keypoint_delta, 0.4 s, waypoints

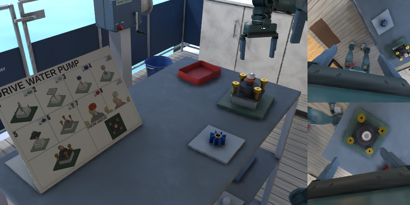R 402 463 1092, 3 99 -17, -99 0 -16, 110. L 335 242 615, 0 100 0, -9 0 100, 110. Base. Camera 1510, 0 53 85, 100 -1 0

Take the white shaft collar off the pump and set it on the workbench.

R478505428497504528494505553 L500500500 B500500500
